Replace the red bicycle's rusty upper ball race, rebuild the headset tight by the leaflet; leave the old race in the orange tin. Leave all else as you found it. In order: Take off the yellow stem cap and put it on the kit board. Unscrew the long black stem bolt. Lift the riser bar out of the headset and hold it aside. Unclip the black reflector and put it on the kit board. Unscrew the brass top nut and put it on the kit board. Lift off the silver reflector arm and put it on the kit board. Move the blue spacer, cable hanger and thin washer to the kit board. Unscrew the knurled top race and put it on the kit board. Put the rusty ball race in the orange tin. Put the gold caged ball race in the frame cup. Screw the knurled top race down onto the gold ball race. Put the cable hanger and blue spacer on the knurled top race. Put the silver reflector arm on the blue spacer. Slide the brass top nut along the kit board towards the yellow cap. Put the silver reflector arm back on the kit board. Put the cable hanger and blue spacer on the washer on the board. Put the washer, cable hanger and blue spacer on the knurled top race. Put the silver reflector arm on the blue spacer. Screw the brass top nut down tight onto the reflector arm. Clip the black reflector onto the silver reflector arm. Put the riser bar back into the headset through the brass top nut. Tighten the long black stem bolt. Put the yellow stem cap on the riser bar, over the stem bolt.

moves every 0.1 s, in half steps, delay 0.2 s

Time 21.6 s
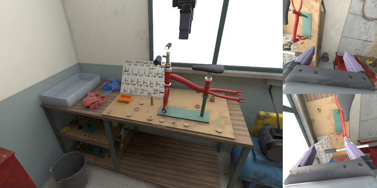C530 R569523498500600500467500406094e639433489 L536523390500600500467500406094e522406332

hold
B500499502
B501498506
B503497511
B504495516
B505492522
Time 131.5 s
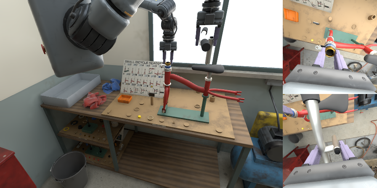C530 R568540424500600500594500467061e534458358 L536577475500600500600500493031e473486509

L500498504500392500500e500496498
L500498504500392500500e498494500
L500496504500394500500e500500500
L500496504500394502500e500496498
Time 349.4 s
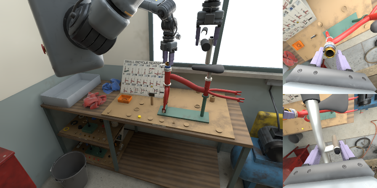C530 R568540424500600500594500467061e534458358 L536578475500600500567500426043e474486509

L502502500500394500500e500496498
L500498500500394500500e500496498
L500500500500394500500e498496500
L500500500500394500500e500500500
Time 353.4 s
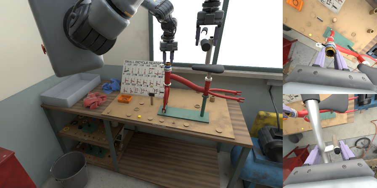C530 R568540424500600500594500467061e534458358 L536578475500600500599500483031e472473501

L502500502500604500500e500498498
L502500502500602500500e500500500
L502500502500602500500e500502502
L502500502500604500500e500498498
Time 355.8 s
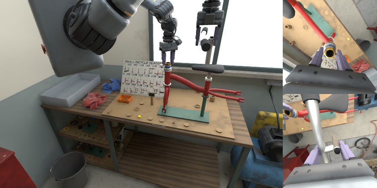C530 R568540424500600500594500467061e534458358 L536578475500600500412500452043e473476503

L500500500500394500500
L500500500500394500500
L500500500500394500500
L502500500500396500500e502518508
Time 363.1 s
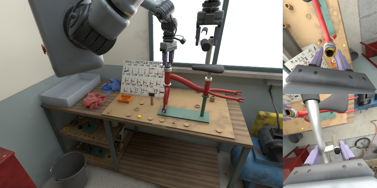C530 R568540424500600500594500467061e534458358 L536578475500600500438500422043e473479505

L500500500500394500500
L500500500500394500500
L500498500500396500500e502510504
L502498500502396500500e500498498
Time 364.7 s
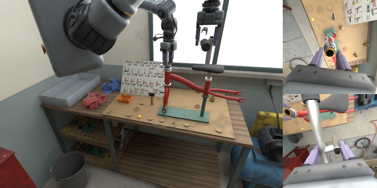C530 R568540424500600500594500467061e534458358 L536578475500600500556500583043e474486509

L500500500500394500500
L502498500500394500500e502516506
L502500500500402500500
L502500500500440500500
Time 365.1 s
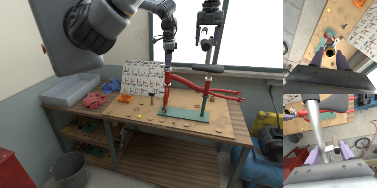C530 R568540424500600500594500467061e534458358 L536578475500600500478500598043e474488510

L500500500500478500500
hold
L500500500500502500460
L502500500500502500460
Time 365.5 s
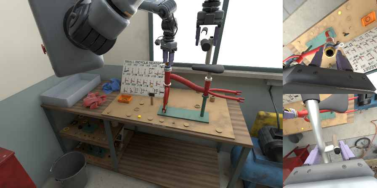C530 R568540424500600500594500467061e534458358 L536578475500600500452500588043e474490510

L502498500500500500460
hold
L500500500500500498467
hold
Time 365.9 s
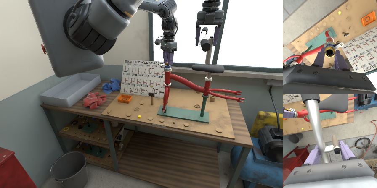C530 R568540424500600500594500467061e534458358 L536578475500600500453500588032e474490510

L500500500500500500500
hold
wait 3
L500500500500516500500
L500500500500536500500
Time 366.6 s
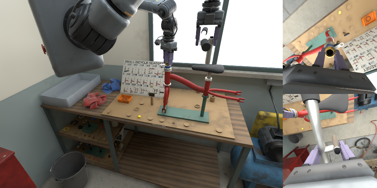C530 R568540424500600500594500467061e534458358 L536578475500600500453500588031e474490511

L500500500500564500500
L500500500500590500500e498476490
L500500500500600500500
L500500502500602500500e497472488
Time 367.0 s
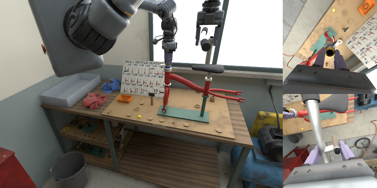C530 R568540424500600500594500467061e534458358 L536578475500600500498500600031e474487509

L500500502500604500500
L500500502500604500500
L500500502500602500500e499472482
L500500502500602500500
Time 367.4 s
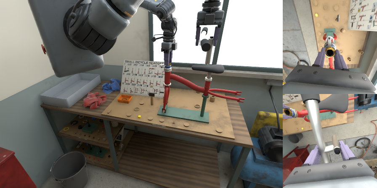C530 R568540424500600500594500467061e534458358 L536578475500600500569500573031e473481507

L500500502500604500500
L502500502502604500500e497472476
L502500502502602500500
L502500502500602500500e499484486
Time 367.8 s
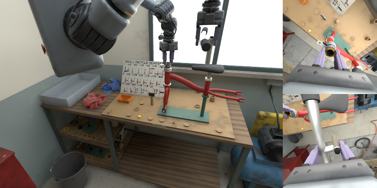C530 R568540424500600500594500467061e534458358 L536578475500600500600500503031e472475502

L502500502500602500500e500492492
L502500502502604498500e500496496
L502500502500604498500e500500500
L502500502500602500500e500504504
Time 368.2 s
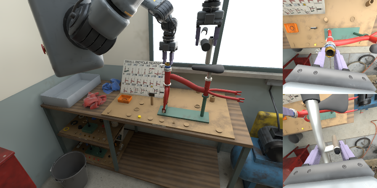C530 R568540424500600500594500467061e534458358 L536578475500600500573500431031e472472500

L502500502500602498500
L504500502500602498500e500498500
L504500502500604500500e502506504
L504500502500604500500
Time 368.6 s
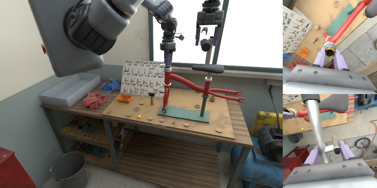C530 R568540424500600500594500467061e534458358 L535578475500600500504500400031e472472500

L504500500500604500500e500500498
L502500500500604500500e500506506
L502500500500602500500e500504504
L502500500500602500500e500500500
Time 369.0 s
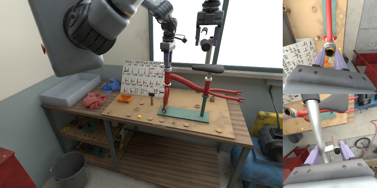C530 R568540424500600500594500467061e534458358 L536578475500600500432500427031e472472500

L502500500498604500500e500498500
L502500500498596500512e500496496
L502500500500560500500
hold
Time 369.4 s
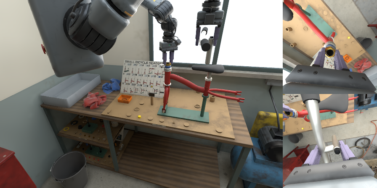C530 R568540424500600500594499467061e534458358 L536578476500600500400500494031e472472500

hold
L500500500498492500500
L500500500498456500500
L500500500500416500500
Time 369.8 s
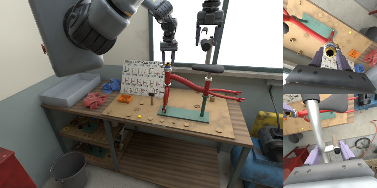C530 R568540424500600500594500467061e534458358 L536578476500600500400500501043e472472500

L502500500500396500500
L502500500500394500500
L500500500500396500500
L500500500500394500500
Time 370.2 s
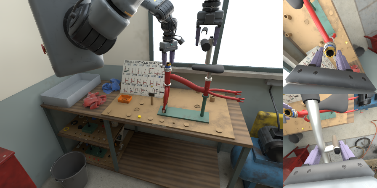C530 R568540424500600500594500467061e534458358 L536578476500600500424500435043e473477504

L500500500500394500500
L502500500500394500500
L502500500500394500500
L500500500500394500500e506520504
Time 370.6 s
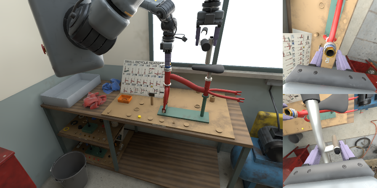C530 R568540424500600500594500467061e534458358 L536578476500600500494500400043e473484509

L500500500500394502500e502502498
L500500498500396500500e500494496
L500500500500396500500e500498498
L500500500500394500500e500498498
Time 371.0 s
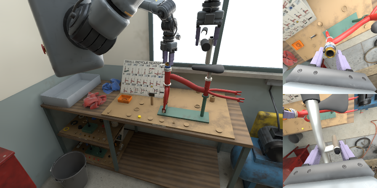C530 R568540424500600500594499467061e534458358 L536578475500600500567500426043e474486509

L502498500500394500500e502504500
L502500500500394500500e502500498
L500500500500394500500e500500500
L500500500500394500500e500498498
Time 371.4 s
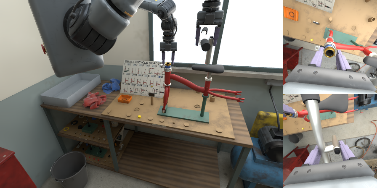C530 R568540424500600500594499467061e534458358 L536578476500600500600500497043e474486509

L500500500500394500500e500500500
L500500500500394500500e502504500
L500500500500394500500e500498500
L500500500500394500500e500500500
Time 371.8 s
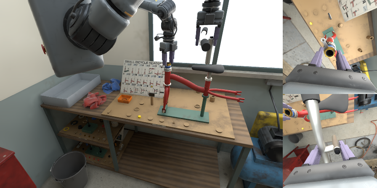C530 R568540424500600500594499467061e534458358 L536578475500600500571500570043e474486509

L502498500500394500500e500498498
L502500500500394500500e500504502
L500500500500394500500
L500500500500402500500
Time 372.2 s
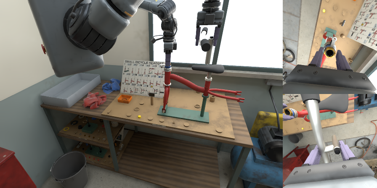C530 R568540424500600500594500467061e534458358 L536578475500600500498500600043e474486509

L500500502500438500500e500512506
hold
hold
L502500498500500500460
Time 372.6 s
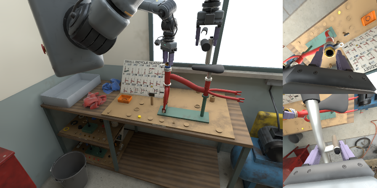C530 R568540424500600500594500467061e534458358 L536578476500600500453500588043e474489510

L502500500500500500460
L500500500500500500460
hold
hold
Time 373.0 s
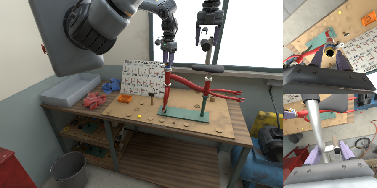C530 R568540424500600500594500467061e534458358 L536578476500600500453500588043e474489510

L502500500500500500468
hold
hold
hold
hold
